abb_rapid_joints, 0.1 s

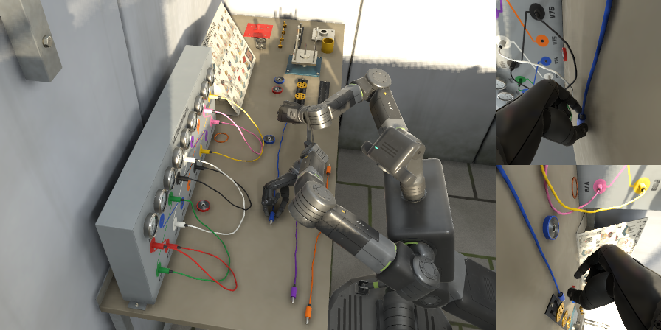R joints 147 73 -116 130 45 -100 32, 484 -438 62, 2 -76 -64, 100 -2 6, 8, tips 15 30 125, 15 64 126, 6 44 74, -10 40 66, -22 39 60. L joints 133 -13 -107 90 77 -116 75, 490 -15 11, 3 77 -64, -100 0 -5, 8, tips 13 -31 124, 16 -64 126, 6 -44 74, -10 -40 66, -21 -39 59. Torso joints 110. Base. Camera 417 936 1182, 11 -70 -71, -99 -16 0
T_ROB_R: MoveAbsJ [146.6,72.7,-115.6,130.0,45.4,-100.5,32.2], vmax, fine, tool0;
T_ROB_R: g_MoveTo 8.5;
T_ROB_R: Set_thumb [15.4,30.3,124.8];
T_ROB_R: Set_index [15.3,63.8,125.6];
T_ROB_R: Set_middle [6.4,43.7,74.2];
T_ROB_R: Set_ring [-10.2,40.0,66.2];
T_ROB_R: Set_little [-21.7,38.8,59.6];
T_ROB_L: MoveAbsJ [133.3,-12.5,-107.4,90.3,77.0,-115.5,75.2], vmax, fine, tool0;
T_ROB_L: g_MoveTo 8.3;
T_ROB_L: Set_thumb [13.2,-30.6,124.0];
T_ROB_L: Set_index [15.6,-64.0,125.7];
T_ROB_L: Set_middle [6.2,-43.8,74.2];
T_ROB_L: Set_ring [-9.9,-40.0,66.1];
T_ROB_L: Set_little [-21.4,-38.8,59.2];
Set_torso [110.1];
Set_base [0.0,0.0,0.0];

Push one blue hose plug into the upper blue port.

T_ROB_R: g_MoveTo 8.0;
T_ROB_R: Set_thumb [15.4,30.0,125.0];
T_ROB_R: Set_index [15.2,64.1,125.6];
T_ROB_R: Set_ring [-10.3,39.9,66.1];
T_ROB_R: Set_little [-21.4,38.7,59.7];
T_ROB_L: MoveAbsJ [133.2,-12.4,-107.5,90.4,76.9,-115.4,75.4], vmax, fine, tool0;
T_ROB_L: g_MoveTo 8.0;
T_ROB_L: Set_thumb [15.9,-32.5,124.7];
T_ROB_L: Set_index [15.3,-61.1,125.7];
T_ROB_L: Set_middle [6.2,-43.3,73.8];
T_ROB_L: Set_ring [-10.0,-40.1,65.7];
T_ROB_L: Set_little [-21.1,-38.8,59.4];
